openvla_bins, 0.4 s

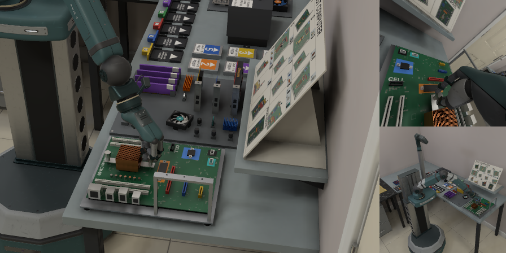R -100 78 1525, -2 80 60, 65 47 -60, 0, tips 8 37 125, 25 55 126, 7 45 70. Base. Camera 1040, 2 -80 -60

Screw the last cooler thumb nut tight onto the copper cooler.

128 128 128 128 128 128 0 130 129 127 126 128 128 128 128 128 128 128 128
